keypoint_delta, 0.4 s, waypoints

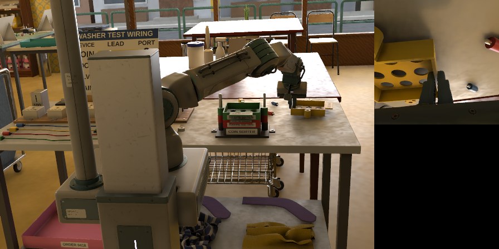R 396 527 1777, 14 84 52, -96 -2 29, 3. Camera 560, -2 31 95, 100 6 0

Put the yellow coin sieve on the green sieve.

R412389495543501463560501475
